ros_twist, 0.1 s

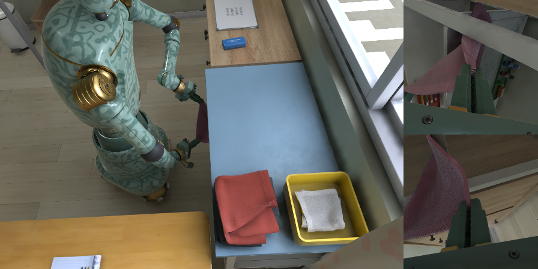R 397 -62 463, 69 68 -25, -17 -19 -97, 3. L 426 77 620, 71 -12 -70, 69 -11 72, 3. Base. Camera 466 -836 1695, -3 55 -83, 100 -4 -6

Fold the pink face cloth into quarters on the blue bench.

right_twist: {linear: {x: 0.017, y: -0.071, z: 0.103}, angular: {x: -0.21, y: 0.22, z: -0.25}}
right_gripper: {position: 0.000}
left_twist: {linear: {x: 0.000, y: 0.000, z: 0.000}, angular: {x: 0.00, y: 0.00, z: 0.00}}
left_gripper: {position: 0.001}
cmd_vel: {linear: {x: 0.000, y: 0.000}, angular: {z: 0.00}}
